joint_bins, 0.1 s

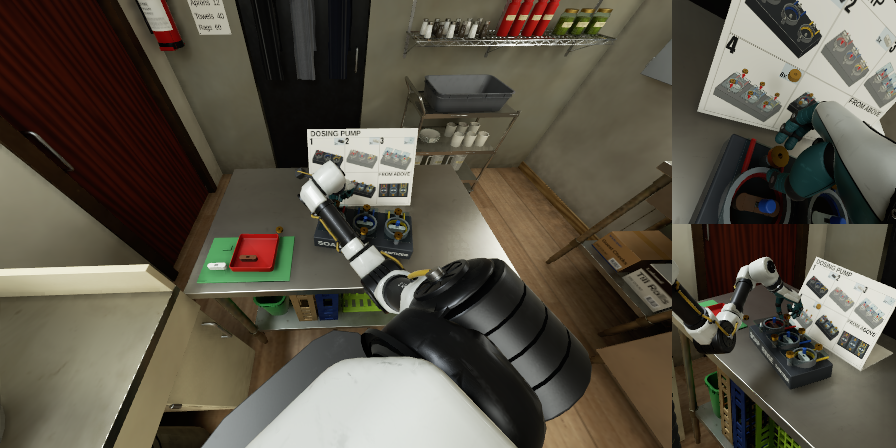R joints 20 18 91 -12 -90 54, 496 -430 106, 1 1 -100, 51 -86 0, 32, tips 15 23 124, 23 71 125, 6 71 125, -9 40 64, -22 40 58. Torso joints 444. Base. Head -40 50. Camera 51 -54 682, 49 -41 -77, -64 -77 0

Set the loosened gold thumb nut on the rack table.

140 122 108 113 113 160 86 128 128 128 128 128 128 128 128 128 128 128 128 129 127 129 128 128 128 128 128 128
